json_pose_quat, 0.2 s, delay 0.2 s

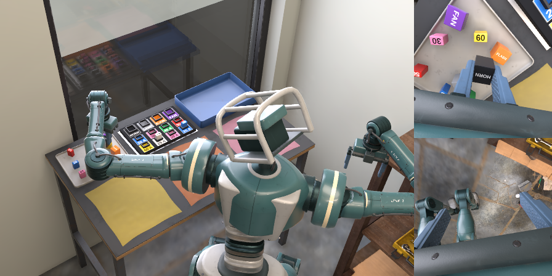R 327 -321 153, 0 0 -100, -1 -100 0, 110. L 215 653 87, 1 0 -100, -10 -99 0, 27. Base. Camera -1021 -112 1493, 69 19 -70, 30 -95 3
{"right": {"position": [0.327, -0.321, 0.153], "rotation": [0.002, -1.000, 0.004, -0.001], "gripper": 0.110}, "left": {"position": [0.215, 0.653, 0.087], "rotation": [0.001, 0.999, -0.053, 0.005], "gripper": 0.027}, "base": [0.000, 0.000, 0.000]}

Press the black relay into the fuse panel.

{"left": {"position": [0.247, 0.644, 0.088], "rotation": [0.001, 0.998, 0.060, 0.004], "gripper": 0.000}}
